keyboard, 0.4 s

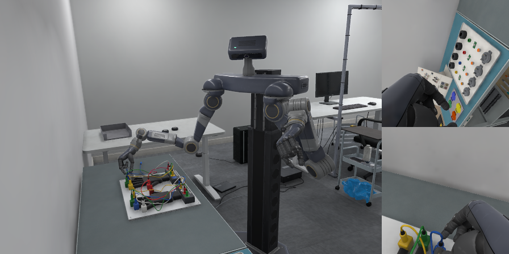R -377 610 1422, 17 86 -48, -94 0 -33, 6, tips 15 32 124, 15 62 126, 6 43 74, -9 40 66, -21 39 59. L 348 376 895, 23 77 -60, 93 0 36, 11, tips 15 -28 124, 15 -66 126, 6 -43 74, -10 -40 66, -22 -39 60. Base. Camera 1451, -1 25 97, 100 4 0

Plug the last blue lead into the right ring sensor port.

R> d1 r2 s1 x6 thumb 0 5 0 index 2 -10 0
